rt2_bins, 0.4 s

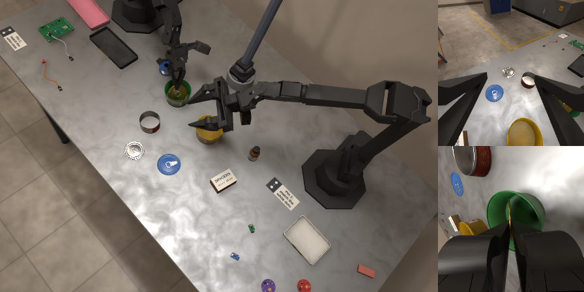R 213 -102 54, 32 47 -82, -45 -69 -57, 0. L 324 65 209, 64 -56 -53, -66 -75 0, 66. Camera 711 381 1028, -40 -22 -89, -68 72 13

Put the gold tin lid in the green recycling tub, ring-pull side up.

0 129 128 128 128 127 127 197 128 128 128 128 128 128 1
